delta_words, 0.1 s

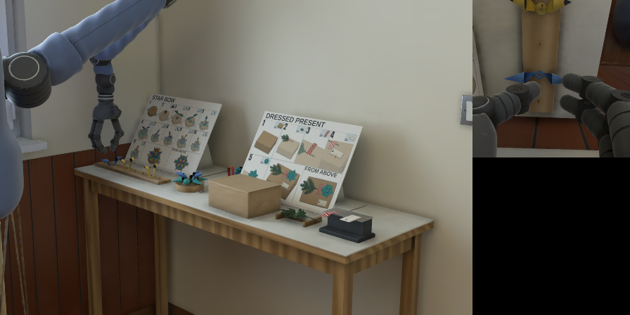R -498 557 2650, -1 100 -2, -72 -2 -70, 24, tips 0 -24 177, 15 23 178, -15 22 178. Base. Camera 645, 0 22 98, 100 -1 0

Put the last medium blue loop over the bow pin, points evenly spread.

R left 2 down 15 away 3 tipaway 0 open 1t500501500i500500500m500500500 B500500500
